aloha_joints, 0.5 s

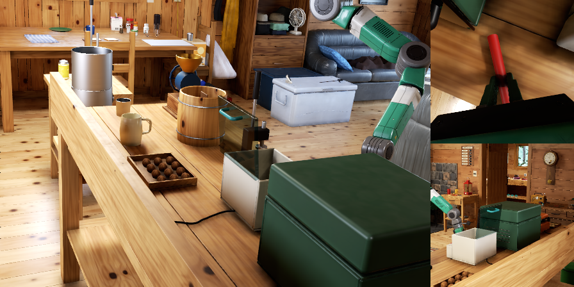R joints 4 71 129 79 112 32 -14, 338 -385 17, 2 -32 -95, -100 -6 0, 20. Torso joints 404. Base. Camera 709 -1831 751, -49 80 -34, 83 55 8
[0.072, 1.234, 2.245, 1.384, 1.960, 0.556, -0.249, 0.18, 0.404, 0.000, 0.000, 0.000]

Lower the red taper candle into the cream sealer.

[0.053, 1.267, 2.236, 1.439, 1.968, 0.579, -0.272, 0.01, 0.404, 0.000, 0.000, 0.000]
